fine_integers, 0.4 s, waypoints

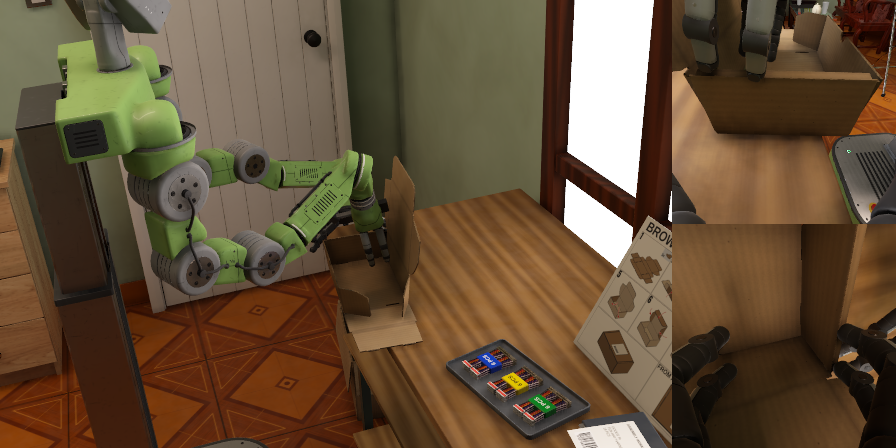R 545 79 852, 22 28 -93, 13 94 32, 89, tips 19 -53 147, 18 52 146, -18 53 147, -18 -52 147. L 515 165 818, -10 -93 -34, -99 11 0, 126, tips 19 101 127, 18 -102 129, -18 -102 129, -18 102 129. Base. Camera 39 -1624 1842, 21 86 -46, 96 -28 -8
54461,7939,85238,2434,28986,4545,8913,1872,-5281,14679,1842,5232,14621,-1842,5323,14682,-1842,-5217,14700,51509,16512,81836,13650,-15286,9542,12610,1854,10074,12732,1842,-10158,12903,-1842,-10191,12880,-1842,10234,12877,0,0,0

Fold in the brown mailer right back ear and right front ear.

54243,7470,83356,2368,29178,3644,7428,1874,-5288,14691,1842,2724,14817,-1842,5301,14676,-1842,-5253,14697,51651,16033,81668,13648,-15271,9532,12610,1854,10016,12802,1842,-10282,12784,-1842,-10306,12854,-1842,10221,12890,5,-4,0
